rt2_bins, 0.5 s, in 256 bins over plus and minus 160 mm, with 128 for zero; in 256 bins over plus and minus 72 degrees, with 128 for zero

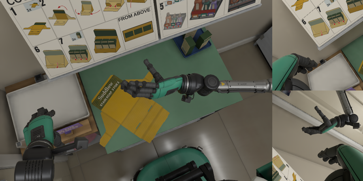R 540 71 455, 88 48 -2, -46 85 26, 96, tips 15 -12 123, 21 106 124, 4 106 125, -13 107 122, -28 104 102. L 481 353 443, 0 0 -100, -100 0 0, 96, tips 15 12 123, 21 -106 124, 4 -106 125, -13 -107 122, -28 -104 102. Base. Camera 327 168 1134, 24 -11 -97, -42 -91 0

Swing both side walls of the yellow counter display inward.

0 133 84 6 126 227 80 0 128 128 128 128 128 128 128 128 128 128 128 128 128 128 128 128 128 128 128 128 128 0 128 128 128 128 128 128 128 128 128 128 128 128 128 128 128 128 128 128
